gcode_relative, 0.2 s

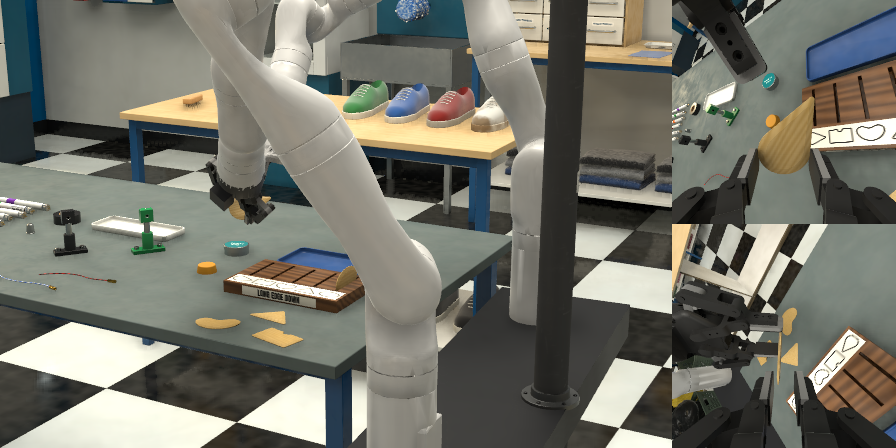R 483 -74 228, -6 66 -75, 47 -64 -60, 18. L 481 12 177, 42 -65 -63, -82 3 -57, 44. Camera -437 1580 672, 41 -87 -28, -91 -42 -1

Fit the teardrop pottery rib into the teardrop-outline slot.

T1 G91 G1 X6.4 Y16.5 Z-8.1 A0.3 B1.7 C-1.9 S18.0
T2 G91 G1 X1.5 Y-2.3 Z1.4 A-0.3 B-0.3 C-0.3 S40.4
